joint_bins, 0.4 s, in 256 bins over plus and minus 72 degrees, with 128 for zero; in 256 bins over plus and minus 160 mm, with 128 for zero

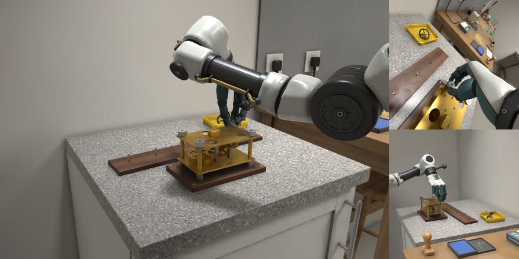R joints 39 13 64 -28 -109 92, 504 -442 978, 0 1 -100, -32 -95 -1, 10, tips 17 34 124, 25 61 125, 5 57 125, -10 43 56, -22 42 51. Torso joints 440. Base. Camera 200 306 1227, 45 -83 -32, -88 -48 0

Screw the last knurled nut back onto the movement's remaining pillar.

104 139 165 155 155 67 53 129 116 131 129 136 130 128 135 130 128 128 128 128 128 128 128 128 128 128
